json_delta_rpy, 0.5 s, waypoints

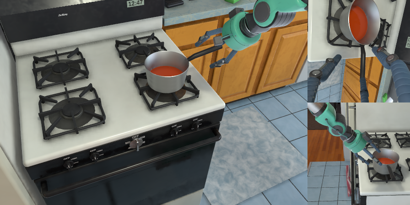R 676 144 1100, 63 14 -76, 42 77 49, 90. Camera -29 645 1644, 67 -27 -69, -37 -93 1

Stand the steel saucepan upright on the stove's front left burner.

{"arm": {"position": {"x": -9.6, "y": -8.7, "z": -31.9}, "rotation": {"roll": 15.4, "pitch": -15.1, "yaw": -15.8}, "grip": 0.56}}
